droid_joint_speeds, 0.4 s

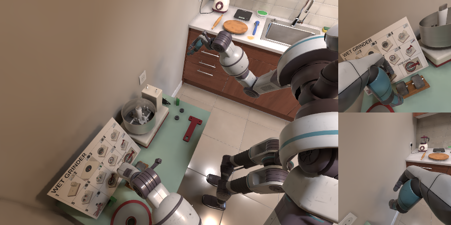R joints 15 31 13 137 2 -102 91, 559 -464 369, 63 10 -77, 17 -99 1, 17, tips 21 32 153, 23 84 155, 8 55 93. L joints 17 45 -11 115 38 -68 24, 601 327 148, 0 -10 -100, -100 8 -1, 52, tips 21 -9 154, 22 -107 155, 8 -55 93. Torso joints 551. Base. Camera 384 512 1030, 16 -56 -81, -94 -34 4

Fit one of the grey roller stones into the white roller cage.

[0.00, 0.00, 0.00, 0.00, 0.00, 0.00, 0.00, 0.86, 0.000, 0.000, 0.000, 0.000, 0.000, 0.000, 0.000, 0.000, 0.000, 0.00, -0.03, -0.08, -0.21, -0.06, 0.18, -0.16, 0.56, 0.000, 0.000, 0.000, 0.000, 0.000, 0.000, 0.000, 0.000, 0.000, 0.000, 0.000, 0.000, 0.000]
